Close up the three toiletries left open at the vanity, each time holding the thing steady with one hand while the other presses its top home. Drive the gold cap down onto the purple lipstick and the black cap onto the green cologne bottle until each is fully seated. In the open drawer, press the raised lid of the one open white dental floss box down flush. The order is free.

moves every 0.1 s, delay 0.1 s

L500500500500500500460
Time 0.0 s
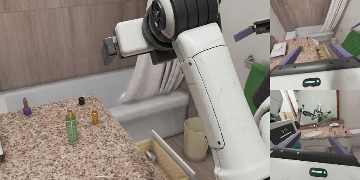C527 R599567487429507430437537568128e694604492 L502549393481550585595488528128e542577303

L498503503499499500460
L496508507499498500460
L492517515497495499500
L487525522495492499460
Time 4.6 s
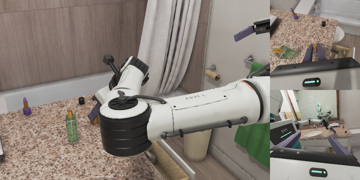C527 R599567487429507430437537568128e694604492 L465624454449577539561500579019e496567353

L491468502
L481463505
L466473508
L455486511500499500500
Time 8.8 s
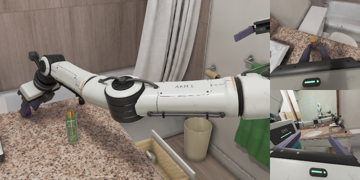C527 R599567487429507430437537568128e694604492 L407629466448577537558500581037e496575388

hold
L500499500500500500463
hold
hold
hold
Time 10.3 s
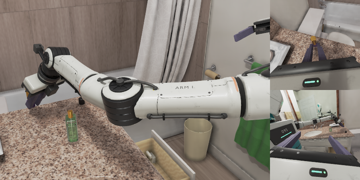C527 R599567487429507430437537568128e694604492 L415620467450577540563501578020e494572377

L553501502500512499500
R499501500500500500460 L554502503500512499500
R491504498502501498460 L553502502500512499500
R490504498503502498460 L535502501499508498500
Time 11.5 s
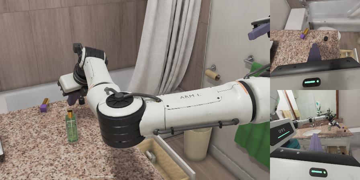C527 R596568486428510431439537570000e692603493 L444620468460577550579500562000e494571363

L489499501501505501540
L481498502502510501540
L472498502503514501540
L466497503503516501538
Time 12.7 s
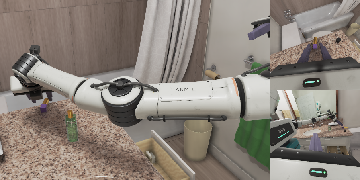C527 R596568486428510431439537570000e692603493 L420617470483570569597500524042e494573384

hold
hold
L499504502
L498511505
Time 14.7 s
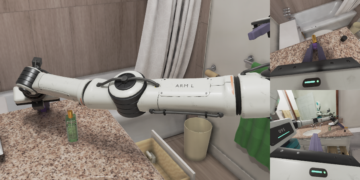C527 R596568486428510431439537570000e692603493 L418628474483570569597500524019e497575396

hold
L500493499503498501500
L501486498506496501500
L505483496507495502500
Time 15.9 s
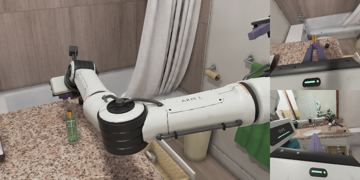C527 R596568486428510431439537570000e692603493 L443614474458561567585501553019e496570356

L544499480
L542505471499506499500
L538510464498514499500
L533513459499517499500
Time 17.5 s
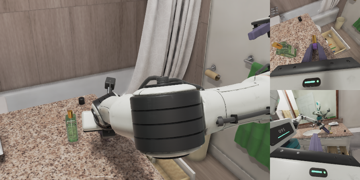C527 R596568486428510431439537570000e692603493 L478628438489570570599500515037e510548328

hold
hold
L500500500495500499500
L500500500490501498500
L500499501486501498500
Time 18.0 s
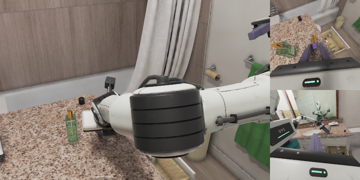C527 R596568486428510431439537570000e692603493 L478628438490574567599500515037e509548329

L500499500483500498500
L499499499481500498500
L499499500482500498500
L500499499482500498500
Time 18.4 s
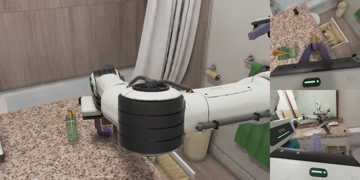C527 R596568486428510431439537570000e692603493 L478628438493589546599500514037e503556337

L500499499481500497500
L500500499481500497500
L500501499482500498500
L500500499482500498500
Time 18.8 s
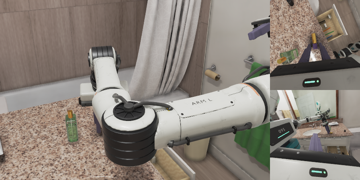C527 R596568486428510431439537570000e692603493 L478627437498598520599499515037e496572354

L501500499481500498500
L501500499481500498500e497512546
L501500499481500498500e498502545
L501500499481501498500e500497542
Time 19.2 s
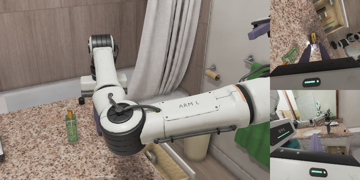C527 R596568486428510431439537570000e693603493 L478627437502600493599499515037e495577374

L501500500482501498500e500485538
L501500500482500498500e501474535
L500499499482500498500e503469538
L499500499482500498500e507471541
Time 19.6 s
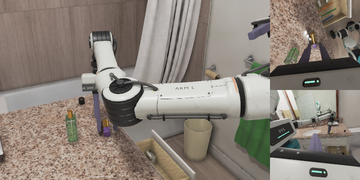C527 R596568486428510431439537570000e692603493 L478627437506594465599499515037e495568391

L499501499482500498500e512478542
Re502498499 L500501498482500498500e518483546
Re501499500 L500502498482500498500e524488550
L499500499485500498500e527496546
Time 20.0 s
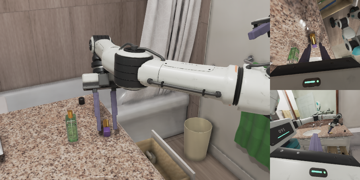C527 R596568486428510431439537570000e693603493 L478627436510580441599499515037e503560412

L498499500489500499500e528502540
L498500500494501500500
L498499501498501501500
hold
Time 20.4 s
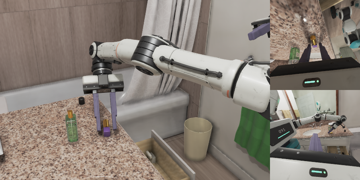C527 R596568486428510431439537570000e693603493 L478627437511571430599499515037e511561423

L500501499500500500463
hold
hold
hold
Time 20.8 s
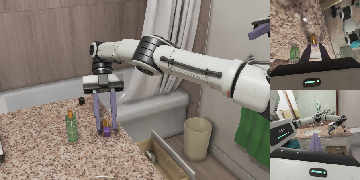C527 R596568486428510431439537570000e693603493 L478627437511571430599499515031e511561423

hold
hold
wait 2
L500490500e501490501
L501481501e502481499
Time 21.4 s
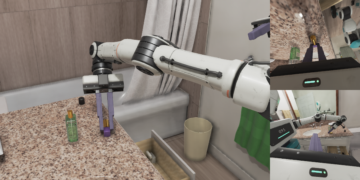C527 R596568486428510431439537570000e693603493 L478627436511571430599499515019e511560423

L506481504505500501500e493472488
L510487507510500501500e487469474
L513494510515500501500e483472467
L516499513517500502500
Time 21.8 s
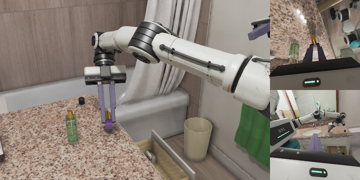C527 R596568486428510431439537570000e693603493 L481620439509578438599500514019e506547413

L518503513518500502500
L519504514518500501500e486490463
L519503514518500501500e486498463
R498501500 L518503514518501501500
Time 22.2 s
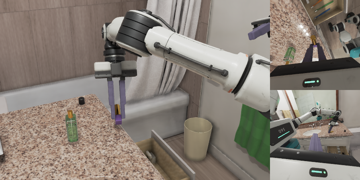C527 R596568486428510431439537570000e693603493 L489621445505592461599500513019e500542398

R491503498502501498500 L518503514518501501500
R482507496505502496500 L518502514518500501500e491506467
R470512494509504493500 L518502514518500501500e491512467
R459517492511506491500 L518502514519501501500e494509470
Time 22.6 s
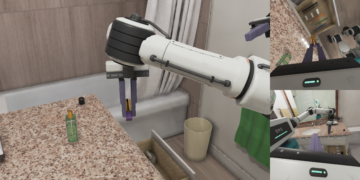C527 R590570485427517434442536573000e689601495 L497622451502599487599499512019e496544384

R454519491512506490500 L518501514518501502500e496507472
R453519492513506489500 L518501514518500502500
R453518492513507489500 L517501515518500501500
R453519492513507490500 L518500514518501501500
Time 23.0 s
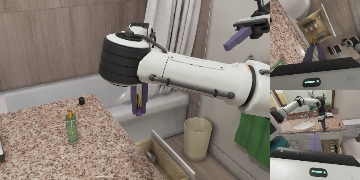C527 R570578481427540445453529583000e676593499 L505623457499599515599500511019e495548372

R454519493513507490500 L518499514518501502500
R454519493514507490500 L518499514518501502500
R453518493514507490500 L518499514518501501500
R453518493513507490500 L518499513519501501500
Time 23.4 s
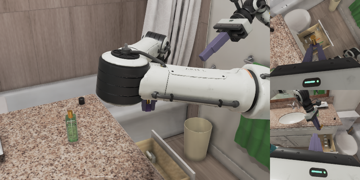C527 R550586477430560462465517592000e659583500 L512622464496591541600500510019e495553363

R454518493513507489500 L518499513519501502500
R456518493513507490500 L518499512518501502500
R461518494511506492500e459483481 L516498511515501501500
R468518495507504495500e466492481 L513498509512500500500
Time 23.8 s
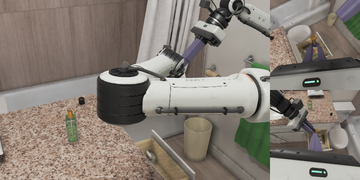C527 R530594474438576481475504597000e638572494 L520622469494576564600500509019e495558358

R476517496504502498500 L507498505507500500500
R483515497
R491509498 L500500500
hold
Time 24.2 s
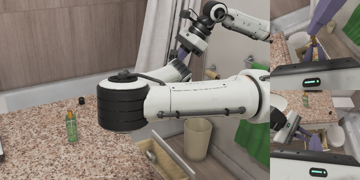C527 R521601472440579486477500597000e632572489 L523621471494571571600500509019e495559357

hold
hold
R500504500
R500509500
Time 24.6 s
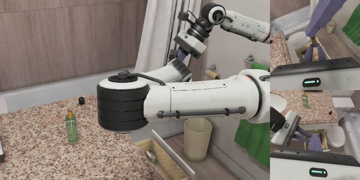C527 R520602472440579486478500597000e632573489 L523621471494571571600500509019e495559357

R500510500
R500509500
R500509500
R501510500
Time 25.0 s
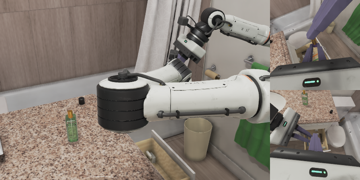C527 R520605472439578486478500597000e632575489 L523622471494571570600500509019e495559357

R501511501
R501512501
R501512501
R501509501
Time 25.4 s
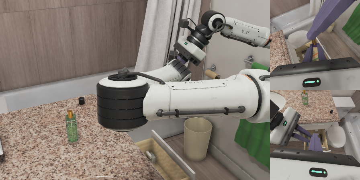C527 R520606472438578486477500597000e633576490 L523623471494572569600499509019e495559358

R501503501
R502496500
R505490500
R510485501
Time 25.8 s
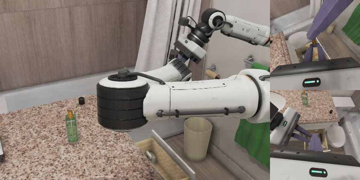C527 R521604472440578486478500597000e633574490 L523621472494570571600500508019e495559357

R520481505
R529482507
R527486507
R519491504
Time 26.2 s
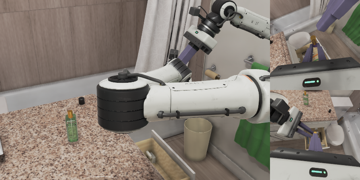C527 R532597475439578487478500598000e641573495 L523621471494570571600500508019e495559357

R509496501
hold
R500500500
hold
L498500500
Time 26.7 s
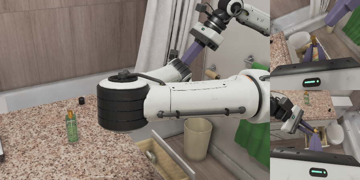C527 R534595475440579486478500597000e643572496 L523621471494571571600500509019e495559357

L490500500500498500500
L480500499500496500500
L466500499500493500500
L455499499500490500500
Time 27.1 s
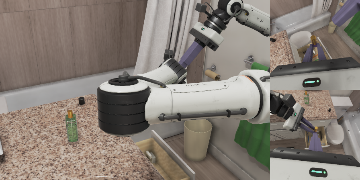C527 R534595475440579486478500597000e642572496 L514621471490571570599500515019e496560354

L449499499500489501500
L447499499500489501500
L447499499500488500500
L447499499500488500500e500497501
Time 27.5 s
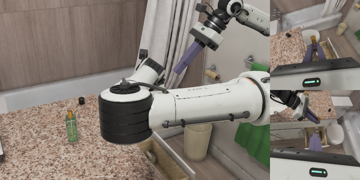C527 R534595475440579486478500597000e642572496 L491621470478571567595500531019e496561352

L447500498500488501500e500496504
L448499498500489501500e500495506
L448499498500489500500e498497508
L447498499500488500500
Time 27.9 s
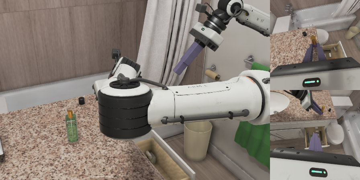C527 R534596475440579486478500597000e642572496 L468621469467571562588500547019e496559354

L447500498500488501500
L447500498500488501500
L448499498500488501500
L448499498500489501500
